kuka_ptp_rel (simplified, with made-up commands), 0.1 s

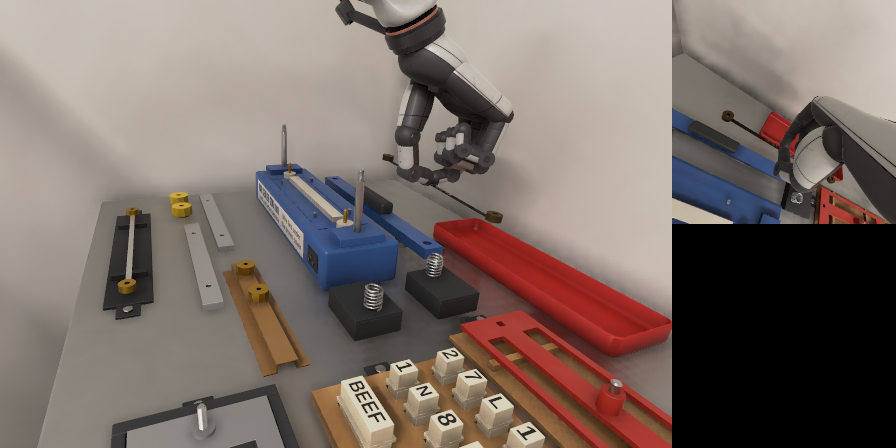R joints 10 22 71 -23 64 -3, 749 -116 100, -5 6 -100, 93 -36 -7, 0, tips 25 56 153, 27 73 156, 9 62 99, -14 58 88, -30 56 80. Torso joints 326. Base. Camera 270 -430 266, 64 67 -38, 73 -68 5

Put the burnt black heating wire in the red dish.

PTP_REL {A1 1.75, A2 2.64, A3 -3.18, A4 0.40, A5 1.26, A6 -2.07}
GRIP(0.5)
